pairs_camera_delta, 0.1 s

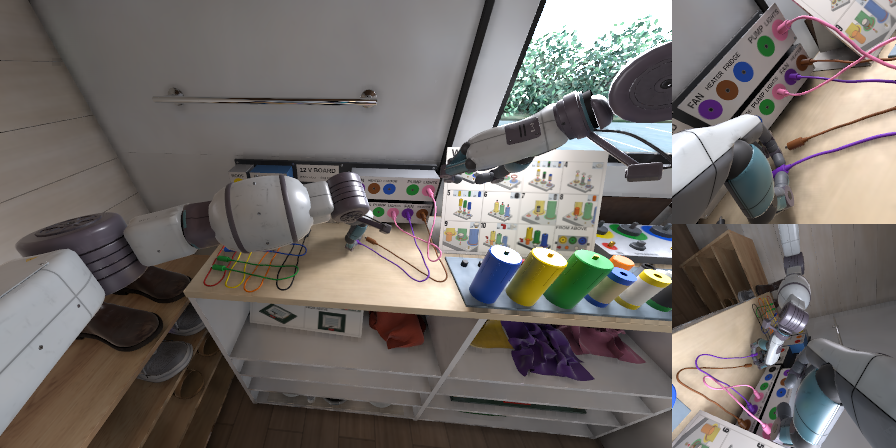R 279 -95 479, 6 25 97, -100 -4 7, 13, tips 24 35 134, 26 82 135, 8 54 93. L 54 59 689, -16 76 64, -41 54 -74, 0, tips 24 -45 132, 28 -73 135, 9 -55 81. Base. Head 0 35. Camera 454, 0 -81 -58

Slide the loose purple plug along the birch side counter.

R: position x=+0 y=+0 z=-1 thumb thumb_x=+0 thumb_y=-1 thumb_z=-1 index index_x=-1 index_y=+0 index_z=+0 middle middle_x=+0 middle_y=+0 middle_z=+0 | L: position x=-26 y=+4 z=-23 rotation rx=+0.0 ry=-2.6 rz=-1.2 thumb thumb_x=+1 thumb_y=-10 thumb_z=-4 index index_x=+1 index_y=+11 index_z=-6 middle middle_x=+0 middle_y=-1 middle_z=-3 | base forward=+0 left=+0 turn_left=+0.0
